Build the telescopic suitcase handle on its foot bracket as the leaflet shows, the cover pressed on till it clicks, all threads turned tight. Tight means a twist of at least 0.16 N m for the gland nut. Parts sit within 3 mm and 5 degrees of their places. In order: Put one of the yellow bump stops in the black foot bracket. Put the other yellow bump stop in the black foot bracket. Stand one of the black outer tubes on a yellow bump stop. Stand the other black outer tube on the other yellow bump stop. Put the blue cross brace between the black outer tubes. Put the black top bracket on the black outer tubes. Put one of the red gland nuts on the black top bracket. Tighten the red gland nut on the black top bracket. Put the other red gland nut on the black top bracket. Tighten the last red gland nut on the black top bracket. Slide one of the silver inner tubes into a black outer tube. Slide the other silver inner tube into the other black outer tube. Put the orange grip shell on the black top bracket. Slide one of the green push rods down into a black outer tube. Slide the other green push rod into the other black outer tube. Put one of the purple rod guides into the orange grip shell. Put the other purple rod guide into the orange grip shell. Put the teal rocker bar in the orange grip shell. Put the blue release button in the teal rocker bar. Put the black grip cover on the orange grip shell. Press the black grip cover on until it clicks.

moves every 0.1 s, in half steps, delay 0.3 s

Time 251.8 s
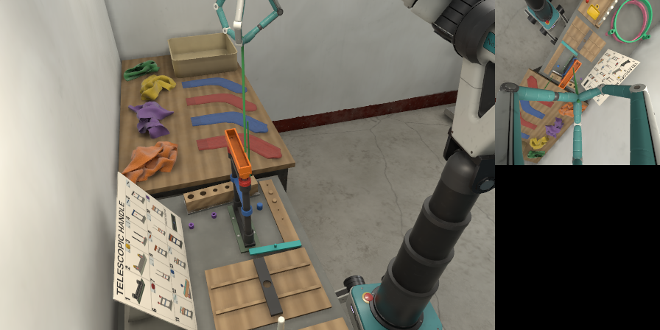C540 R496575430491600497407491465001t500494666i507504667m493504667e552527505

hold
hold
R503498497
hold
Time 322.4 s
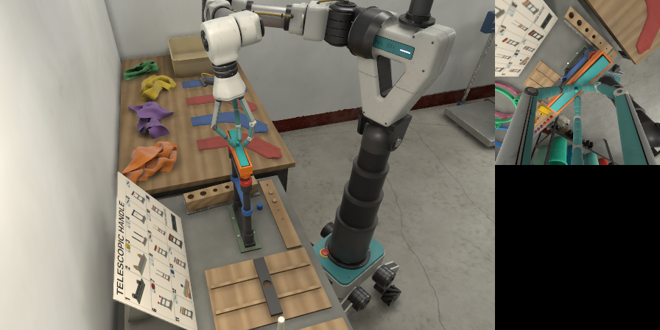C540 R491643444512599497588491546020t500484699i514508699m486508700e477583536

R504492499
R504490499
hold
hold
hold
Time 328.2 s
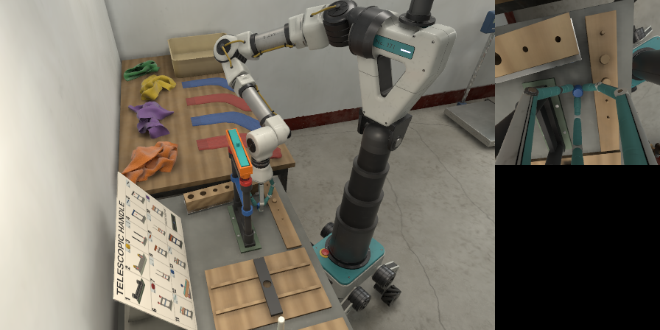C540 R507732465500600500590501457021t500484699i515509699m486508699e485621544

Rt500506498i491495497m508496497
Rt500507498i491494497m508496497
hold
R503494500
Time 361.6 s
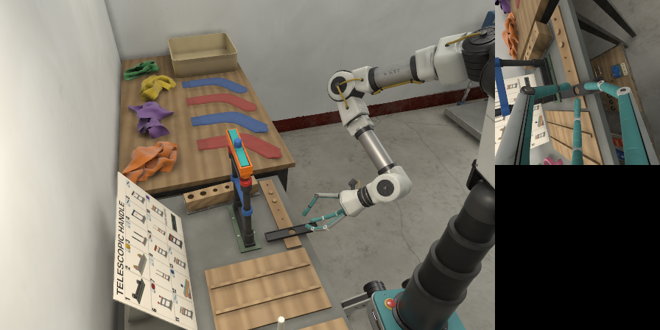C540 R548721438429568519550567445033t500477700i520511700m480511700e581636504

R528508509521472529500e560536524
R528508509521472529500e561532525
R528510509521472529500e561528525
R526512510519472531500e560524524
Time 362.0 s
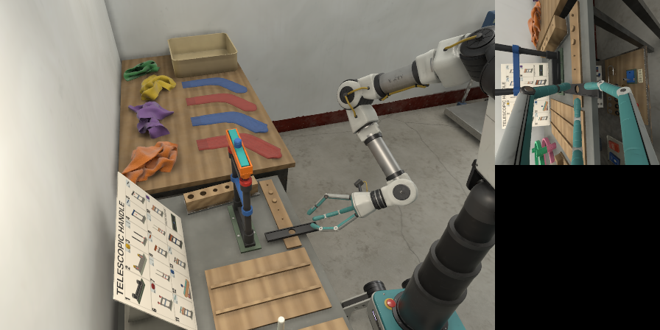C540 R552721439415552512544581462033t500477700i520511700m480511700e591645508

R524514511518472532500e560520524
R524514511516472533500e559518522
R524514511515472534500e555516520
R524514511515472534500e549514517
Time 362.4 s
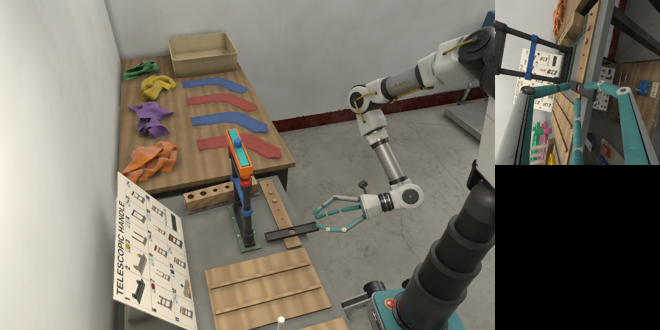C540 R556722441406535502533592480033t500477700i520511700m480511700e602651512

R520514509512472534500e531512506
R516520507511472532500
R511532504508480522500
R507544502504490512500
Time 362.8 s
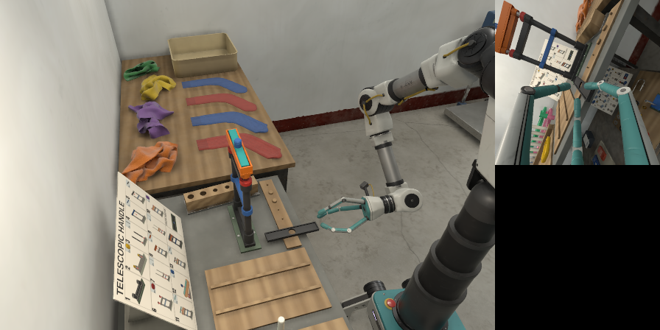C540 R560724442402515488515599494033t500477700i520511700m480511700e612654515

R504542499
R502532499
R502520499
R499512498
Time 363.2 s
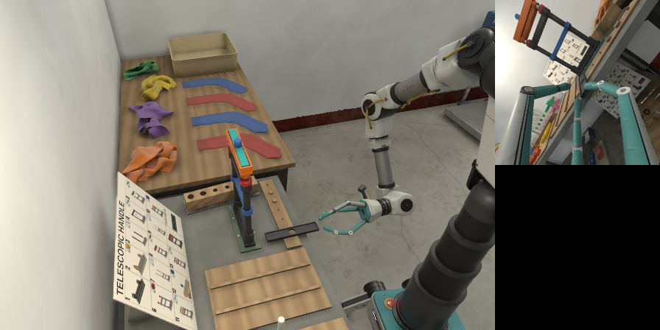C540 R562729443403501475500600500033t500477700i520511700m480511700e614658512

hold
R502500499500500500500
hold
hold
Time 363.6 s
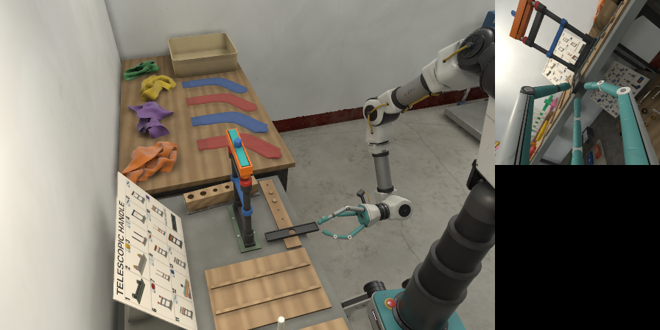C540 R562734442403500475500600500033t500477700i520511700m480511700e615661509

hold
R488498494
R472500491
R463500489
R462500487
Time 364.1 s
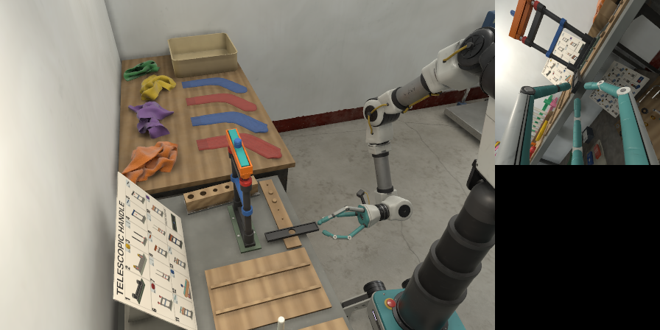C540 R562734442403500475500600500033t500477700i520511700m480511700e615661509

R464500488499498498500
R470498488
R481498492
R492498496500500500500
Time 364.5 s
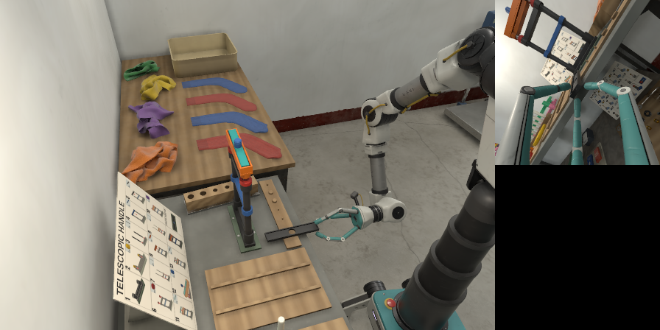C540 R555734441403500475500600500033t500477700i520511700m480511700e613661508

hold
Rt500503500i497498500m503498500
Rt500506500i495497500m505497500
Rt500506500i495497500m505497500
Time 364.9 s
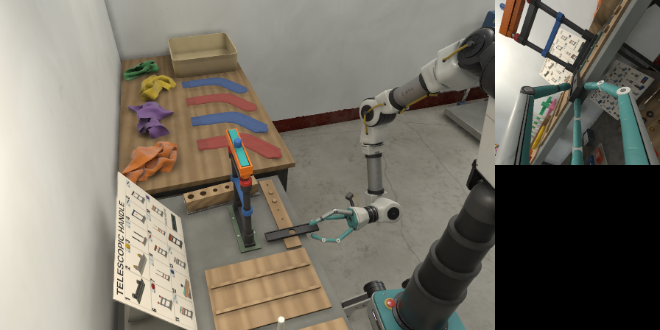C540 R552734440403501475501600500033t500477700i520511700m480511700e612660507

Rt500506500i495497500m505497500
Rt500506500i495497500m505497500
Rt500506500i495497500m505497500
Rt500505500i495497500m505497500
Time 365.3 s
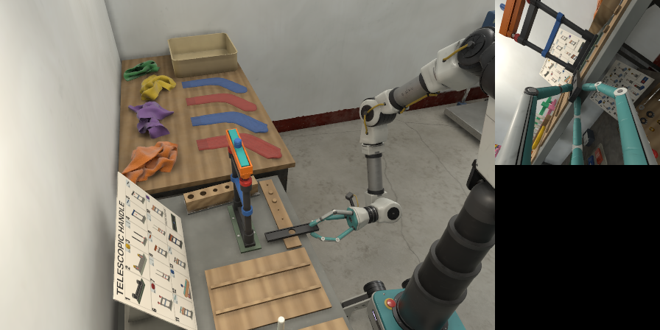C540 R552734440403500475501600500021t500484700i515508700m485508700e612660507

Rt500505498i493496497m507496497
Rt500512495i486491493m515491493
Rt500517493i482489491m518488491
Rt500518493i484488492
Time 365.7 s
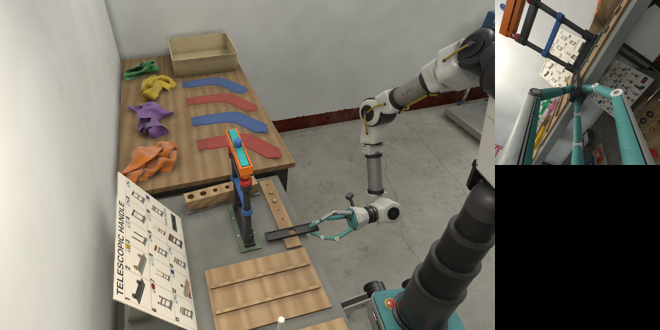C540 R552734440403500475501600500009t500489700i509506700m491506700e612660507

Rt500518492i484487491m516487491
Rm516486491
Ri485486492
hold
Ri485486492m515485492
R503494497t500522491i482483489m518483489
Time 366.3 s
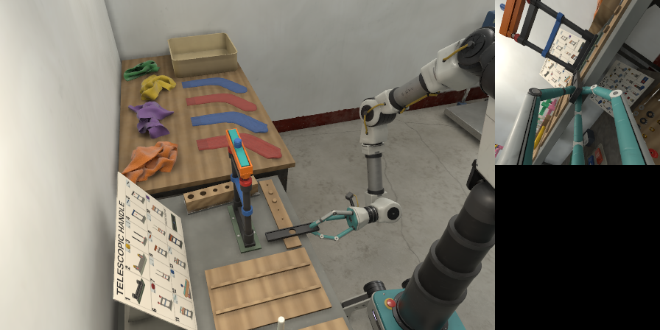C540 R552734440403500475501600500002t500491698i505505698m496505698e612660507

R502484499t500525489i477481486m523480486
R502470499t500526489i477480486m523479486e490484513
R502458499t500526488
R502452499t500525489i477479486
R500454500
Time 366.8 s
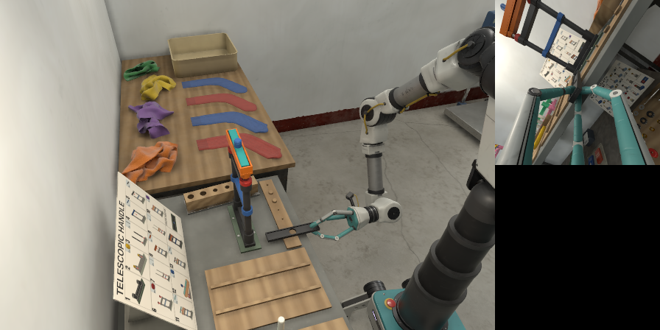C540 R552734440403501475501600500002t500491698i504504697m496504697e612660507

R502460499
R502474499500500503500t500526489i478479487m522479486
hold
R502494499
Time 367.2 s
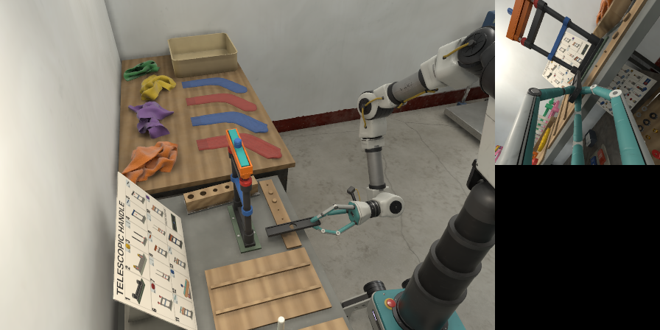C540 R552726440403501475501600500001t500490698i504504697m496504697e610655512

hold
Ri479479486m521478486
R502498499496500498500
R502498499474500493500i473483484m527483484
